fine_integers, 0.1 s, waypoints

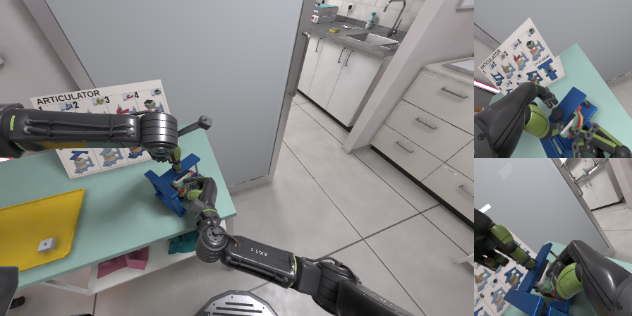R 436 184 103, 52 83 -20, 85 -53 0, 0, tips 21 44 80, 19 39 121, 6 44 74, -10 40 66, -22 39 60. L 458 218 152, -1 -2 -100, -81 -59 2, 35, tips 15 -22 124, 24 -72 126, 6 -72 125, -10 -41 66, -21 -39 59. Base. Camera 102 7 567, 69 4 -73, 7 -100 0
43592,18410,10251,-17917,-9961,-14607,0,2095,4400,8046,1886,3878,12055,640,4360,7422,-1009,4007,6639,-2222,3864,5955,45768,21769,15161,27775,-14183,55,3541,1454,-2176,12414,2403,-7230,12564,626,-7203,12535,-976,-4056,6568,-2149,-3870,5947,0,0,0

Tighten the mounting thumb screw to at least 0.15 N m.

43542,18409,10079,-17860,-9955,-14661,0,2096,4442,8061,1836,3974,12054,640,4333,7500,-998,3995,6704,-2175,3893,6018,45791,21779,15084,30411,-7323,-188,3554,1465,-2164,12416,2407,-7268,12562,623,-7269,12535,-979,-4064,6517,-2128,-3864,5946,-6,3,-6
